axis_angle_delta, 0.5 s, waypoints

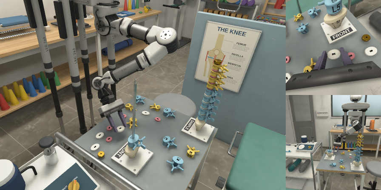R 545 -269 777, 67 -18 -72, -26 -97 0, 43. Base. Camera 977 -780 1407, -44 70 -56, 83 56 5

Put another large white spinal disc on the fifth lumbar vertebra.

position: -1.3 -4.6 11.3; rotation: -0.01 0.03 1.00 4.7; gripper: 3.7
base: 0.0 0.0 0.0
